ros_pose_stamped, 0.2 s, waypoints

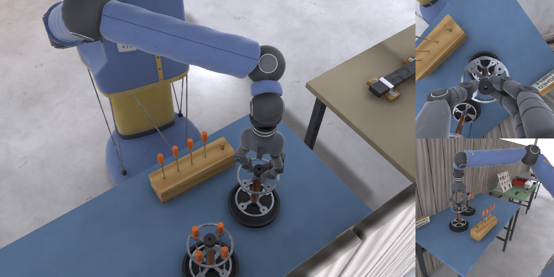R 833 156 213, -1 1 -100, 56 83 1, 18, tips 0 -22 176, 15 18 178, -15 20 178. Base. Camera 1383 -193 1214, -56 20 -80, 36 93 -1
pose: {position: {x: 0.8325, y: 0.1558, z: 0.2128}, orientation: {x: -0.290, y: -0.957, z: -0.006, w: 0.005}}
gripper: {position: 0.0181}
thumb: {thumb_x: 0.0000, thumb_y: -0.0217, thumb_z: 0.1759}
index: {index_x: 0.0152, index_y: 0.0178, index_z: 0.1775}
middle: {middle_x: -0.0152, middle_y: 0.0199, middle_z: 0.1775}
base: {forward: 0.0000, left: 0.0000, turn_left: 0.000}

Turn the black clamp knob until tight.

pose: {position: {x: 0.8328, y: 0.1552, z: 0.2127}, orientation: {x: -0.283, y: -0.959, z: -0.006, w: 0.006}}
gripper: {position: 0.0031}
thumb: {thumb_x: 0.0000, thumb_y: -0.0057, thumb_z: 0.1691}
index: {index_x: 0.0152, index_y: 0.0084, index_z: 0.1744}
middle: {middle_x: -0.0152, middle_y: 0.0081, middle_z: 0.1736}
